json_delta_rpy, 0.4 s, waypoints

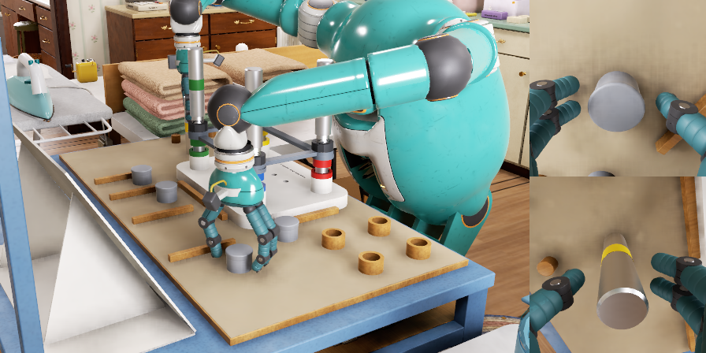R 400 -283 116, 1 5 -100, 24 97 5, 55, tips 0 -37 146, 12 35 146, -12 36 146. L 576 278 37, -2 2 -100, 50 -87 -3, 64, tips 0 41 146, 12 -39 147, -12 -40 147. Base. Camera 1012 1100 516, -47 -81 -35, -86 51 0

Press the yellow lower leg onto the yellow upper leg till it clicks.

{"right": {"position": {"x": -0.9, "y": 0.3, "z": -14.8}, "rotation": {"roll": 0.1, "pitch": -0.1, "yaw": 0.0}, "thumb": {"thumb_x": 0.0, "thumb_y": -1.1, "thumb_z": -0.3}, "index": {"index_x": 0.0, "index_y": 0.2, "index_z": 0.0}, "middle": {"middle_x": 0.0, "middle_y": 0.3, "middle_z": 0.0}}, "left": {"position": {"x": 0.1, "y": -0.1, "z": 0.4}, "rotation": {"roll": 0.0, "pitch": -0.2, "yaw": 0.0}, "thumb": {"thumb_x": 0.0, "thumb_y": 0.0, "thumb_z": 0.1}, "index": {"index_x": 0.0, "index_y": -0.1, "index_z": 0.0}, "middle": {"middle_x": 0.0, "middle_y": -0.4, "middle_z": 0.0}}}
